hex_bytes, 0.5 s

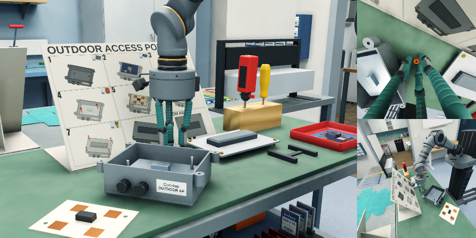R -13 284 809, 0 100 0, -22 0 98, 27. Camera 314, 0 24 97, 100 -1 0

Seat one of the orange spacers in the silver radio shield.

7FE7FD8237E77F8801F14
